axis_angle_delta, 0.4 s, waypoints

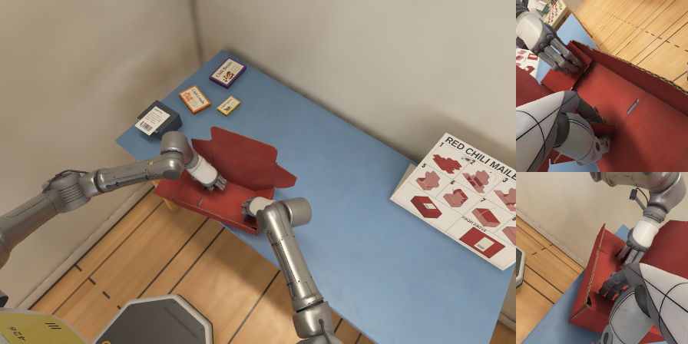R 635 -90 853, 1 -7 -100, -5 100 -7, 78, tips 11 3 134, 25 98 135, 7 98 136, -11 98 131. L 642 157 825, 16 22 -96, -13 97 20, 14, tips 19 -52 130, 26 -68 136, 5 -97 134, -11 -102 131. Base. Camera 367 -247 1828, 38 25 -89, 60 -80 3

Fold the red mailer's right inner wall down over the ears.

right position: 1.8 -0.3 -0.8; rotation: -0.31 -0.03 0.95 12.4; gripper: 7.8; thumb: 0.0 0.0 0.0; index: 0.0 0.1 0.0; middle: -0.1 -0.1 0.0; ring: 0.0 0.1 0.0
left position: -0.2 0.2 -1.2; rotation: 0.81 0.52 -0.27 1.7; gripper: 0.0; thumb: 0.4 -1.6 -0.9; index: -0.1 1.0 -0.3; middle: 0.1 -0.5 0.1; ring: 0.0 0.0 0.0
